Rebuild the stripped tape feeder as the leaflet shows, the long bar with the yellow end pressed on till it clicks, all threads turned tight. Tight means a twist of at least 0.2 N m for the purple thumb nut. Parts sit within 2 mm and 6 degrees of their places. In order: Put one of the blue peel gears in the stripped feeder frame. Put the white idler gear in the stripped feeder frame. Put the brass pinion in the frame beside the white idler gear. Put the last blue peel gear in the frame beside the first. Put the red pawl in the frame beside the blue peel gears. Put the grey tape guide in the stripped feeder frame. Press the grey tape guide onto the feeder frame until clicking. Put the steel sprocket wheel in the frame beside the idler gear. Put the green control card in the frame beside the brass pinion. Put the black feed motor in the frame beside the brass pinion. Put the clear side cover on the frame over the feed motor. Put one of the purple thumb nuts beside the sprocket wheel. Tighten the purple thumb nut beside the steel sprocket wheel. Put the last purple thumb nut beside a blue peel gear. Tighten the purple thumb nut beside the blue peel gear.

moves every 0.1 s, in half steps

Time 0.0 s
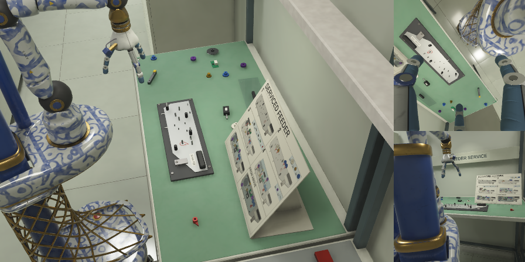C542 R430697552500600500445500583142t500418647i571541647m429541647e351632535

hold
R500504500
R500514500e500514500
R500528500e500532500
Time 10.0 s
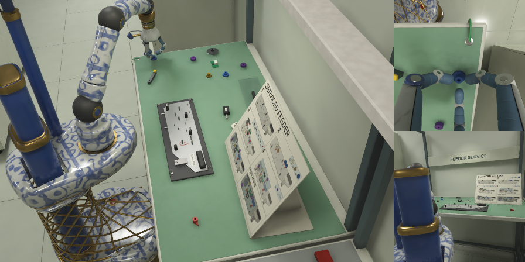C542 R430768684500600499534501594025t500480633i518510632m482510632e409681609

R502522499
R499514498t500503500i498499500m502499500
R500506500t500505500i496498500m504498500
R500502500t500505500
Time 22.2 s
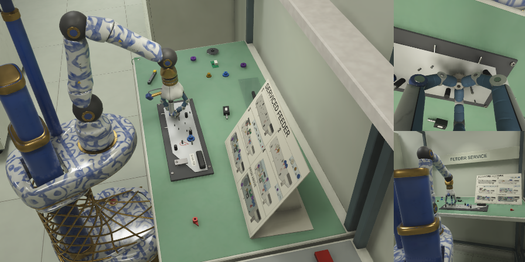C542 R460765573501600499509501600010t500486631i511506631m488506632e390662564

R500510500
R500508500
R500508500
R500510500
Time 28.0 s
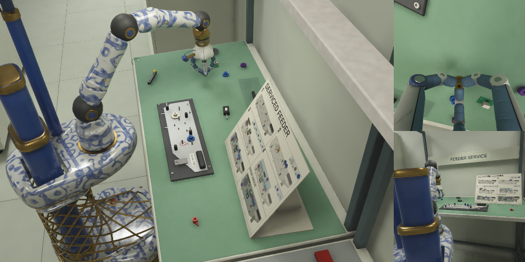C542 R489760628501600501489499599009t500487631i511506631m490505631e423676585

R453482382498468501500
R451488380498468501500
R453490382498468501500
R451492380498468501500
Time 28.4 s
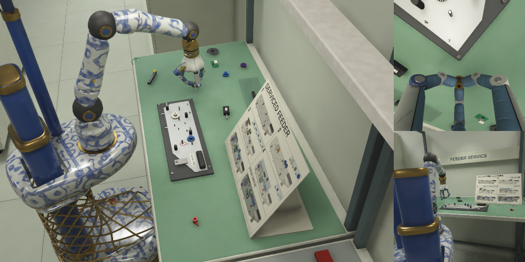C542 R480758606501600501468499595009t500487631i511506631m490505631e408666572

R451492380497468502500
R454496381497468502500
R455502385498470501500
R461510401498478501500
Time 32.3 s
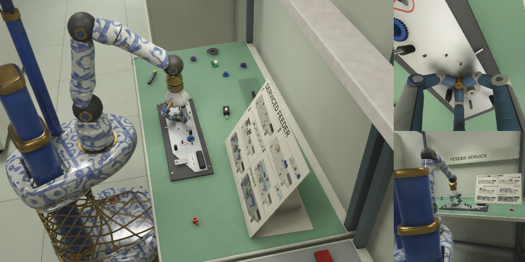C542 R464768566499600500439499579013t500484631i512507631m488506631e396663564

R509462513500502500500t500496501i504503501m495503501
R518452529500504500500i504502501m495503501
R534456557500512500500t500498501i503502501
R550468580500520500500m498502501
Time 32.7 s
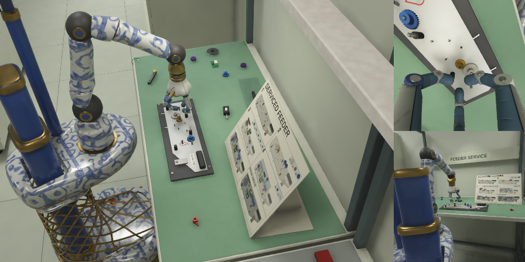C542 R467760571499600500441499581021t500480632i516509632m484509632e396663565

R562482593500524500500
R564492599502526499500
R565498601502526499500
R565500601502528499500
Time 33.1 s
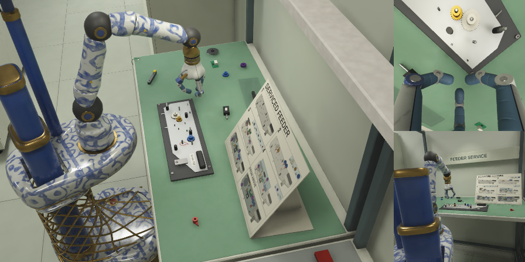C542 R482756594499600500459500591024t500480632i517510632m483510633e410667570

R565502601501528497500i501500500
R565502601501526497500
R566502603502526499500
R565502601502528499500
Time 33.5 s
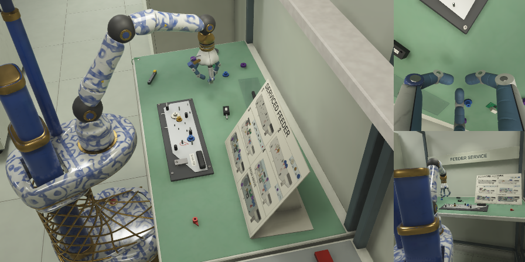C542 R496757616499600500479500598024t500480632i518510632m483510633e426677581

R564506599501528497500
R561510596501524497500
R555514583501518497500
R544520567502512496500
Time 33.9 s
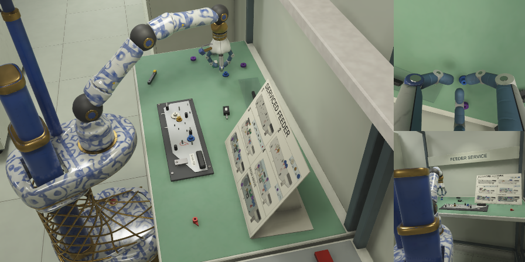C542 R508758635499600499495501600024t500480632i518510632m483510633e440695595

R528524541503506498500
R514524517502502499500
R506516505
hold
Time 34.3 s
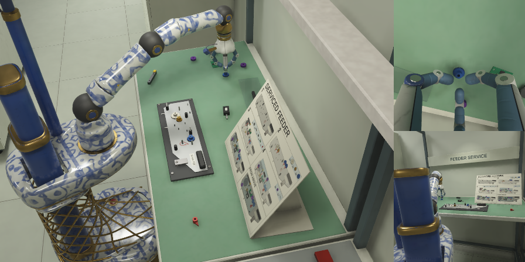C542 R513763642500600500499500600024t500480632i518510632m483510633e444704600

R500500500
hold
hold
hold
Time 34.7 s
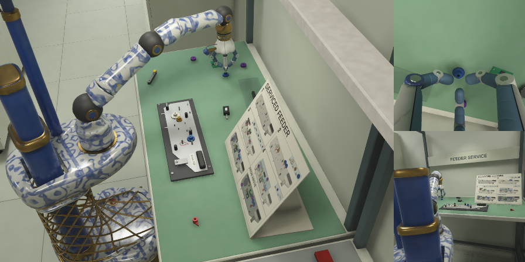C542 R513763642500600500499500600024t500480632i518510632m483510633e444703600

R502512499
R502522499
R502528499
R501528497
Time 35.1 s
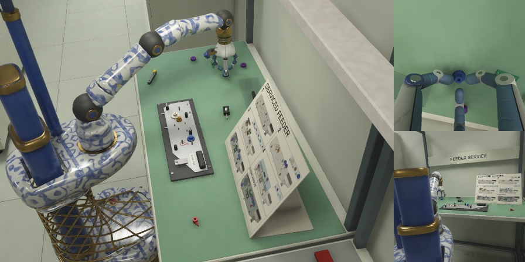C542 R513767642500600500499500600024t500480632i518510632m483510633e444704600

R502522499
R500514500t500503500i498499500m502498500
R500506500t500505500i496498500m504497500
R500502500m504497500
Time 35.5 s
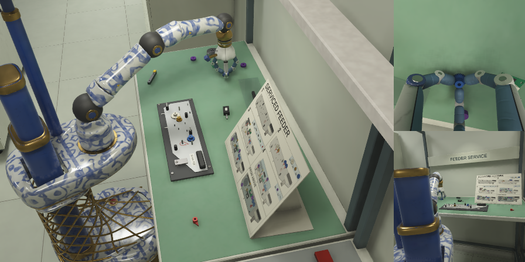C542 R514771642500600500499500600019t500483632i516509632m485509633e444704599

R500502500t500504500i496498500m504497500
Rt500499500i499500500m501500500
Rt500502499i496498498m504498498
Rt500505497i492495495m509495494
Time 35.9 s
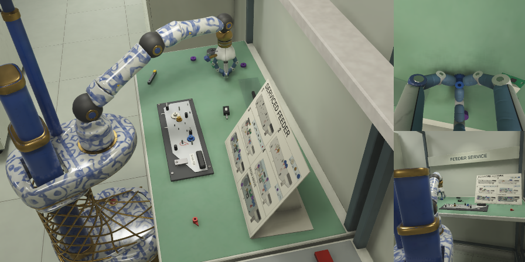C542 R514771642500600500499500600015t500484632i514508632m487507633e444704599

R500498500t500509494i487493491m513493490
R499490498
R498480497i489494492
R495464486
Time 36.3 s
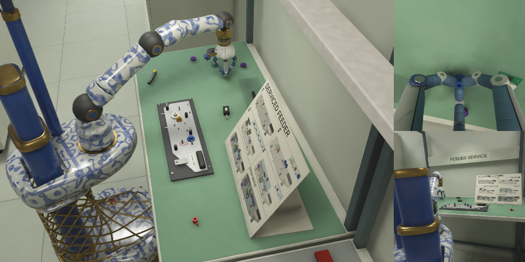C542 R513769642500600500499500600010t500486631i512507631m489506631e444703599

R491456470m511494492
R481458438
R472466410
R465474393498502501500
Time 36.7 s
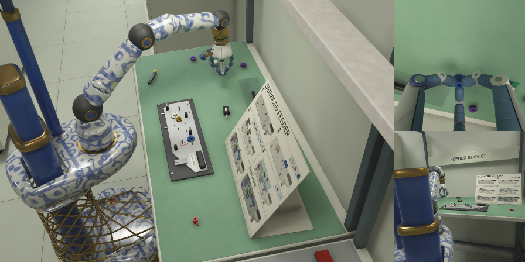C542 R509760627501600500500500600010t500486631i512507631m489506631e438690591

R463484387498504501500
R464490384
R463490382498502501500
R463492382499504503500
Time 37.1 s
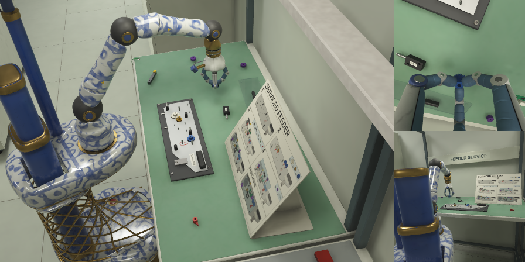C542 R500758601501600500502500600010t500486631i512507631m489506631e427676577

R464494384
R464494384498502501500
R464494384498502501500
R464494384498504501500
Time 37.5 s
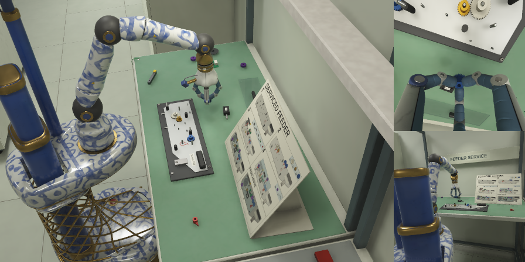C542 R492757576500600501504499600010t500486631i512507631m489506631e416669568

R464494384
R464494384498502501500
R462494385498502501500
R462498385498504501500
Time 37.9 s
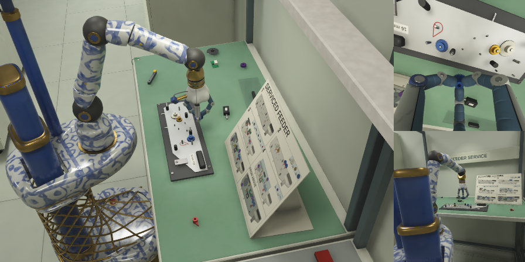C542 R485756554500600500506500600010t500486631i512507631m489506631e408666561

R465504390
R471512406498502501500
R477520428
R486526459
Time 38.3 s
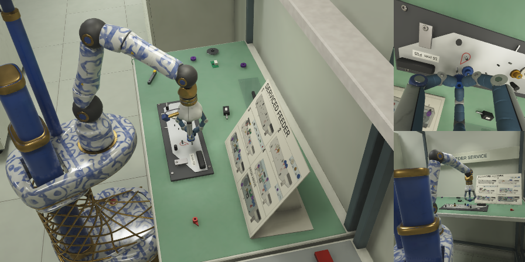C542 R478759532500600500507500600010t500486631i512507631m489506631e407666557

R496524483
R501516497
R500506500
hold
hold
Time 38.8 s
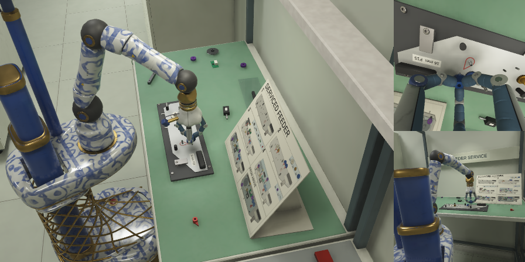C542 R478762531500600500507500600010t500486631i512507631m489506631e408666556

hold
R501502502
R499506503502500499500
R499508503
R498508501501500497500
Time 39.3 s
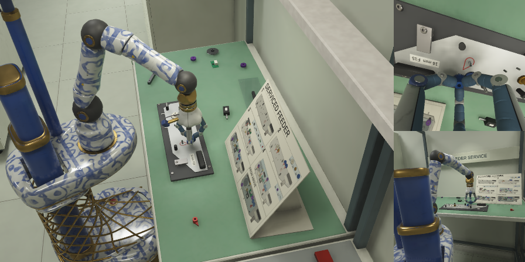C542 R478763532501600501507499600010t500486631i512507631m489506631e408666556

R500508500
R500508500
R500508500
R500508500
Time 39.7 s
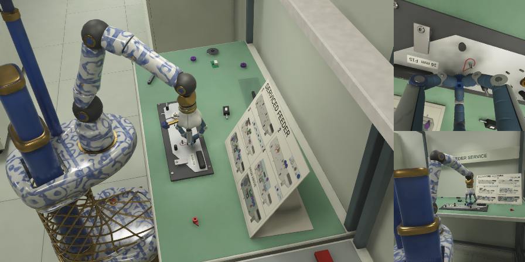C542 R478765532501600500507499600010t500486631i512507631m489506631e408666556

R500510500
R500510500
R500508500
R500508500
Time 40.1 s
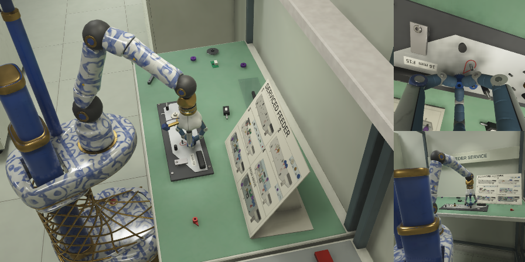C542 R478767532501600500507499600010t500486631i512507631m489506631e409667556

R500510500
R500510500
R500506500
hold
R500504500
hold
R500500500
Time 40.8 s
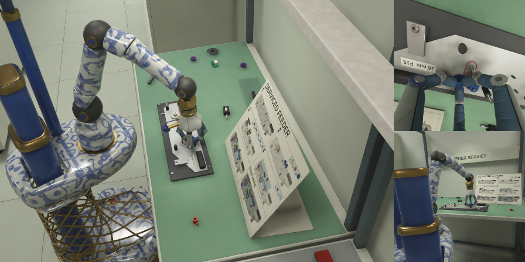C542 R478769532502600500507499600010t500486631i512507631m489506631e410667556

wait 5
Rt500507496i489495492m510494492
Rt500503498i495498497m505497497
R500498500t500499500i499500500m501500500
Ri501500500m499500500
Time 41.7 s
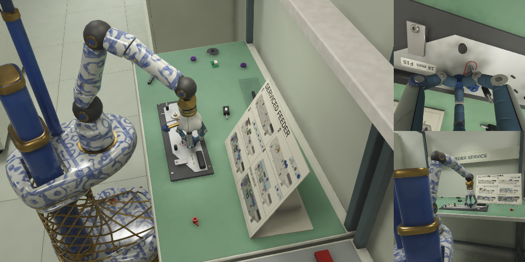C542 R478768532501600500507499600011t500486631i512507631m489506631e410667556

Rt500498500i502501500m499501500
Rm499501500
hold
R500498500
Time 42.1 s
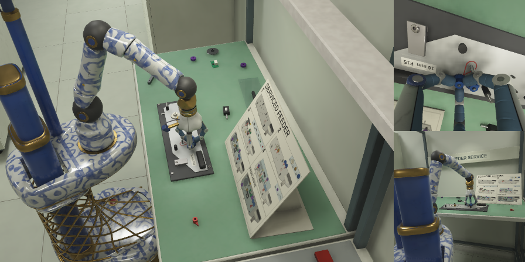C542 R478768532501600500507499600015t500484631i514508631m487507632e410667556

R500490500
R499478498t500498500i502501500m497502500
R499464488500504500500t500497501i503502501m495502500
R500456476500512500500t500496501i503502501m496502500
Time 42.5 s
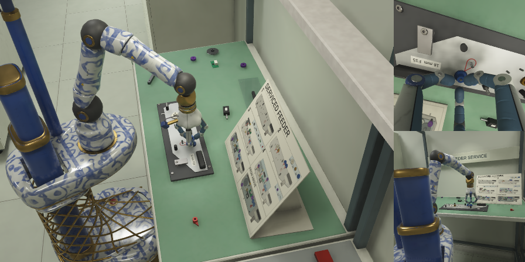C542 R478762530502600500510499600020t500482631i516509632m484509632e408666556

R502464464501534502500
R502474457501558502500i502501501m499501501
R503484454500568500500
R501490456500570500500
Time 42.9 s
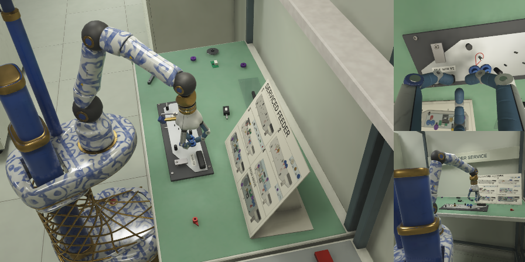C542 R478757521501600500550499587024t500480632i518510633m483510633e409667555

R501494456498570501500
R501494456498570501500t500500501
R501496456500570500500
R501496456500570500500
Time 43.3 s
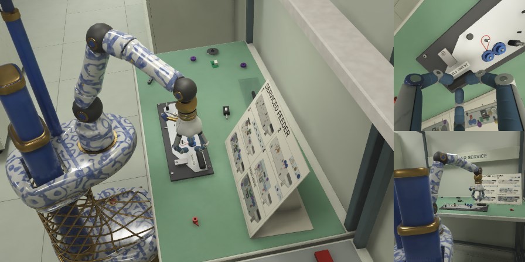C542 R478756512501600500584500555025t500479633i518510633m483510633e412668553

R503498454500568500500
R503500454499570498500
R501500456500570500500
R501500456500570500500
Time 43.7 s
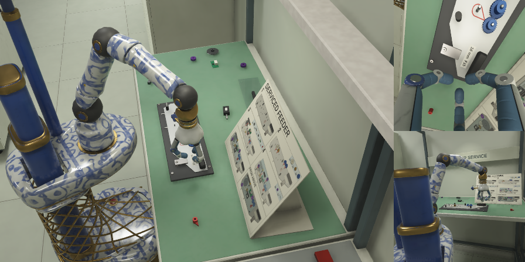C542 R479756501500600500600500498024t500479633i518510633m483510633e417671551

R501502456500570500500
R501500456498570501500
R502500457497570499500
R502500457499568498500
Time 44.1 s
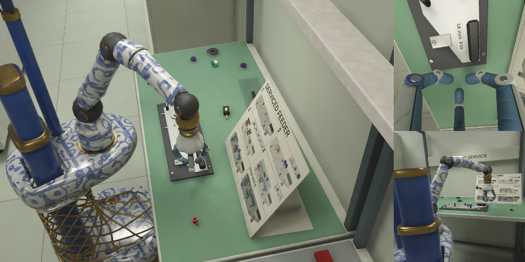C542 R479756493499600499588500453024t500479633i518510633m483510633e423674548

R501500456500568500500
R503500454500570500500
R501500456499570498500
R501500456499570498500
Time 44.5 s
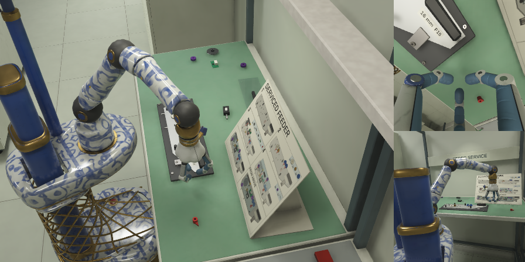C542 R479756482499600500547500412024t500479633i518510633m483510633e428679544

R502502457499570498500
R504502456499568498500
R501500456500570500500
R501500456500570500500
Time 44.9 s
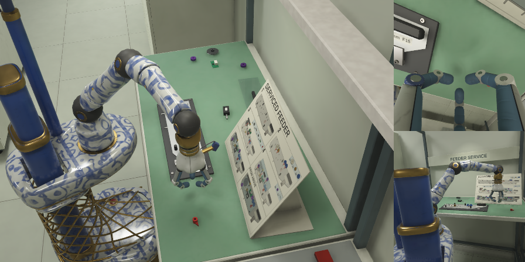C542 R480757472499600501496501400024t500479633i518510633m483510633e434685539

R501502456499570498500
R501502456497570499500
R501504456499570498500
R504504456499570498500
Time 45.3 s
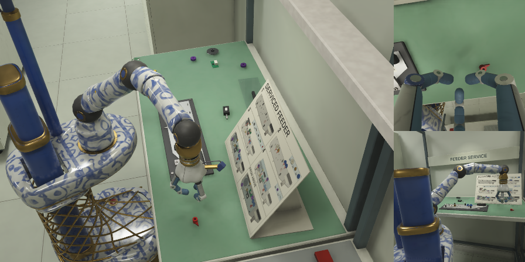C542 R480757462500600500446500416024t500479633i518510633m483510633e438692533

R501504456500570500500
R501508456500566500500
R501514448499554498500
R501518448497540499500
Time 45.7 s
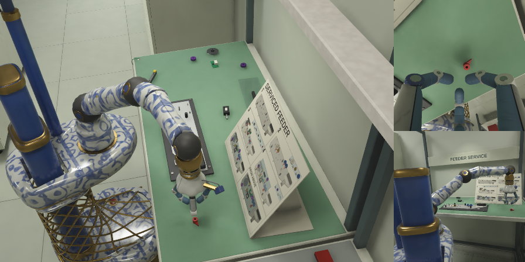C542 R480759453499600501416500445024t500479633i518510633m483510633e440701523

R502522464499522498500
R501522484
R501512497
R502504499
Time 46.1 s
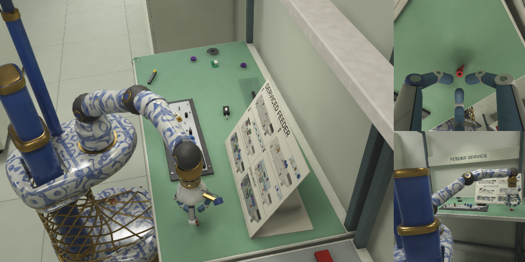C542 R480763448500600500411500454024t500479633i518510633m483510633e440705518

hold
R500500500
hold
hold
R500512500
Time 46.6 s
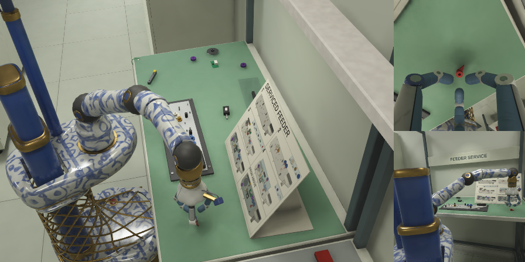C542 R480763448500600500412500453024t500479633i518510633m483510633e440705518

R502522499498500501500
R502528499
R499528498
R499520498
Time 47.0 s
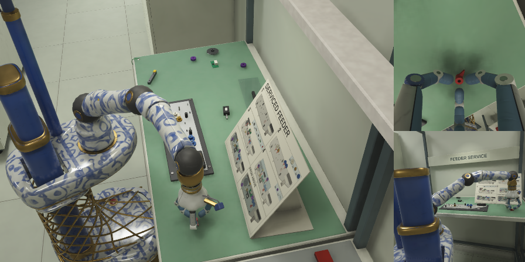C542 R481769448500600500412499453024t500479633i518510633m483510633e441706519

R500512500
R500506500
hold
Rt500503500i497499500m503498500
R500500500t500502499i498499499m502499499
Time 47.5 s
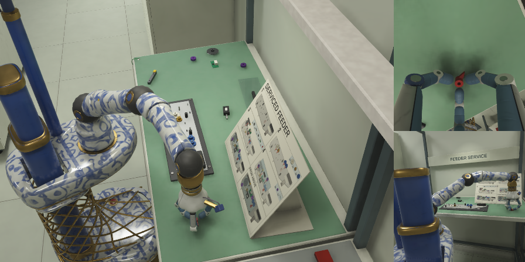C542 R481771448500600500412500453024t500480633i518510633m483510633e441707519

Rt500505497i493496496m507496496
Rt500500499i499499499m501499499
Rt500503498i495497497m505497497
Rt500500502i501501502m498501502
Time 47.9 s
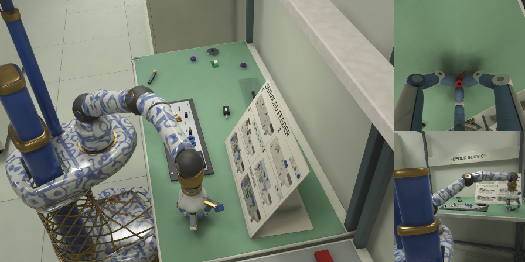C542 R481771448500600499412499453015t500483631i513508631m487507631e441707519

R500500500t500502499i498499499m503499499
R500502500t500499501i502501502m497502502
R500504500t500502501i500500502m501500502
Rt500500501i500500501m500500501
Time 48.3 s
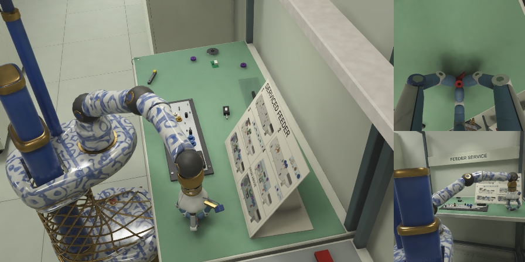C542 R481771448500600499412499453014t500484631i513508631m487507631e442707519

R500502500t500505498i494497497m506496496
Rt500508495i489493492m512493492
Rt500509494i488493491m513493491
Rm511494492
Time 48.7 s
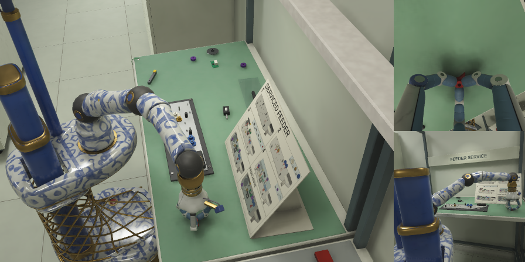C542 R481771448500600500412499453010t500486631i512506631m489506631e442707519

Rm511494492
hold
R498490501
R499480503
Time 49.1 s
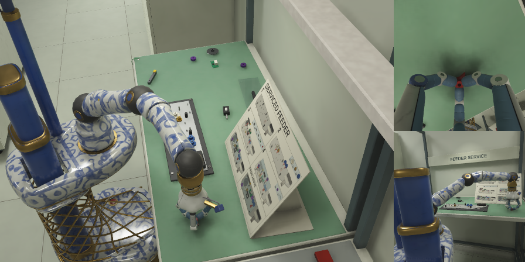C542 R481771448500600499412499453010t500486631i512507631m489506631e441707519

R499466513
R496456529500498500500
R492456559500486500500
R487464587501474502500e497432587
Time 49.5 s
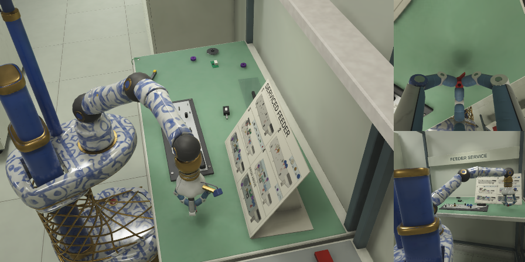C542 R479762457500600499415500447010t500486631i512507631m489506631e441699526

R485472608501466502500
R485480615501462502500
R483486619501462502500
R483490619501462502500
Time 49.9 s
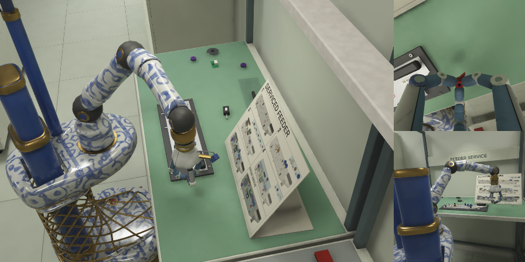C542 R476758479500600499430500429010t500486631i512507631m489506631e435683548

R482490622501460502500
R483490619503460501500
R484492621503460501500
R484494621501462502500
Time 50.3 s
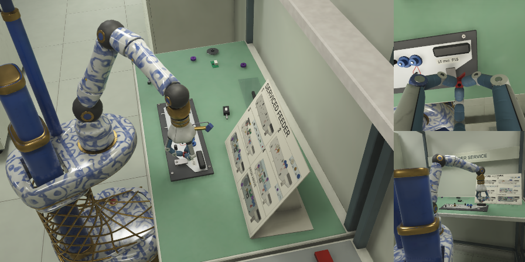C542 R472756508501600499457500409010t500486631i512507631m489506631e419670562

R484498618501462502500
R486504610501464502500
R488512591501476502500
R490520570502486503500
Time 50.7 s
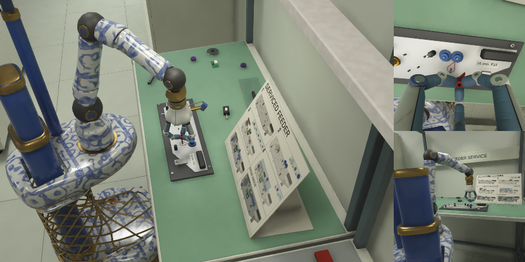C542 R469757528500600499477499403010t500486631i512506631m489506631e404664566

R496522539
R499522516
R499514503502500499500
hold
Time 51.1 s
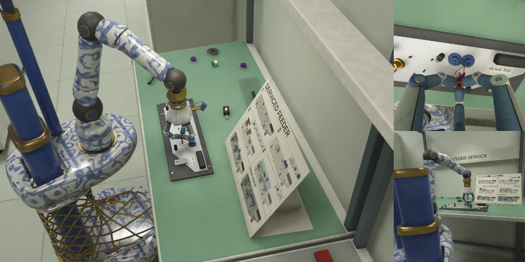C542 R469762533500600500480500402010t500486631i512506631m489506631e403664567

R500500500
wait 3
R499502498
R499506498496498501500
R499508498
